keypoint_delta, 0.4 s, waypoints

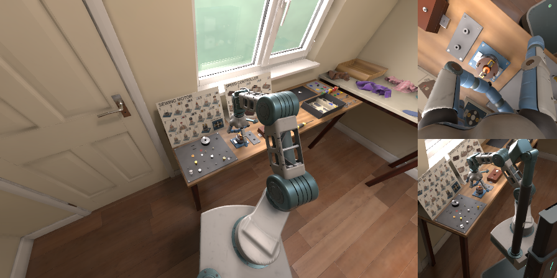R 190 668 612, 14 99 3, -94 14 -31, 0, tips 0 -8 127, 109 0 150, 0 9 128, -98 0 156. Base. Head -1 50. Camera 1495, 0 77 64, 100 0 0

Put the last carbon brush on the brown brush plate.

R512512508500499510503499504t500503497i500500500m500495495r500500500 B500500500
